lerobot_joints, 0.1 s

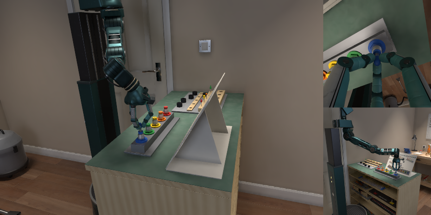R joints 56 60 34 40 -94 90, 459 -437 973, 0 -1 -100, -81 -59 1, 8, tips 0 -13 152, 11 7 152, -9 5 152. Torso joints 730. Base. Camera 905 -1141 1332, -41 85 -33, 91 42 -7
{"j1.pos": 55.9, "j2.pos": 59.5, "j3.pos": 34.3, "j4.pos": 39.8, "j5.pos": -94.1, "j6.pos": 90.5, "grip.pos": 5, "thumb_x.pos": 0.0, "thumb_y.pos": -13.2, "thumb_z.pos": 151.8, "index_x.pos": 11.4, "index_y.pos": 6.6, "index_z.pos": 152.0, "middle_x.pos": -9.3, "middle_y.pos": 5.4, "middle_z.pos": 152.2, "t1.pos": 730.2, "forward.pos": 0.0, "left.pos": 0.0, "turn_left.pos": 0.0}

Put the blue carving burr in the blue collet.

{"j1.pos": 55.9, "j2.pos": 59.5, "j3.pos": 34.9, "j4.pos": 39.8, "j5.pos": -94.5, "j6.pos": 90.8, "grip.pos": 6, "thumb_x.pos": 0.0, "thumb_y.pos": -13.8, "thumb_z.pos": 151.4, "index_x.pos": 12.1, "index_y.pos": 6.4, "index_z.pos": 151.8, "middle_x.pos": -10.0, "middle_y.pos": 5.2, "middle_z.pos": 152.0, "t1.pos": 730.1, "forward.pos": -0.1, "left.pos": 0.0, "turn_left.pos": 0.0}
